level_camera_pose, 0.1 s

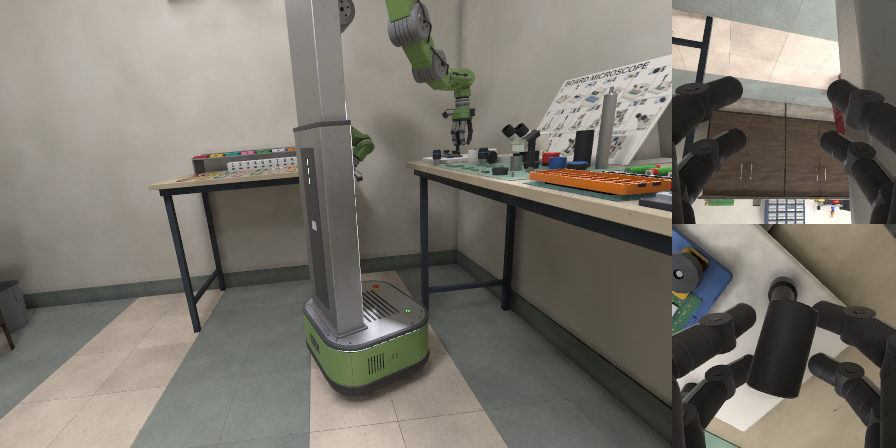R 554 49 1424, 0 100 -1, 69 1 72, 31, tips 18 -24 146, 18 24 147, -18 24 146, -18 -24 146. L -39 213 1377, -64 74 -20, 31 0 -95, 50, tips 18 33 147, 18 -33 147, -18 -33 147, -18 33 147. Base. Camera 943, -2 26 97, 100 8 0
R638512606500600499569501572031t500500500i500500500m500500500r500500500 L490553594436574480531500405050t500500500i500500500m500500500r500500500 B500500500

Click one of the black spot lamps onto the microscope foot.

R638513606500600500569500572031t500500499m500501500r500499500
